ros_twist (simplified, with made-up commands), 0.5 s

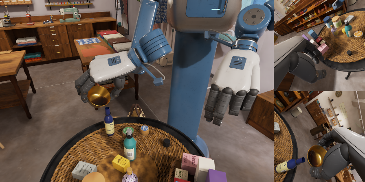R 648 -373 1198, -17 -47 -87, 57 -76 30, 72, tips 21 16 177, 34 110 178, 9 110 178, -14 60 80, -31 59 72. L 661 33 1199, 0 0 -100, -95 31 0, 32, tips 21 -40 177, 34 -93 178, 9 -93 177, -14 -57 94, -30 -55 84. Camera 1130 -97 1536, -83 -22 -51, -24 97 -2

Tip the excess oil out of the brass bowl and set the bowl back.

right_twist: {linear: {x: 0.000, y: 0.001, z: -0.003}, angular: {x: -0.08, y: 0.03, z: 0.00}}
right_gripper: {position: 0.057}
right_thumb: {thumb_x: 0.002, thumb_y: 0.000, thumb_z: 0.000}
right_index: {index_x: 0.000, index_y: 0.000, index_z: 0.000}
right_middle: {middle_x: 0.000, middle_y: 0.000, middle_z: 0.000}
right_ring: {ring_x: 0.000, ring_y: 0.000, ring_z: 0.000}
right_little: {little_x: 0.000, little_y: 0.000, little_z: 0.000}
left_twist: {linear: {x: 0.000, y: 0.000, z: 0.000}, angular: {x: 0.00, y: 0.00, z: 0.00}}
left_gripper: {position: 0.032}
left_thumb: {thumb_x: 0.000, thumb_y: 0.000, thumb_z: 0.000}
left_index: {index_x: 0.000, index_y: 0.000, index_z: 0.000}
left_middle: {middle_x: 0.000, middle_y: 0.000, middle_z: 0.000}
left_ring: {ring_x: 0.000, ring_y: 0.000, ring_z: 0.000}
left_little: {little_x: 0.000, little_y: 0.000, little_z: 0.000}
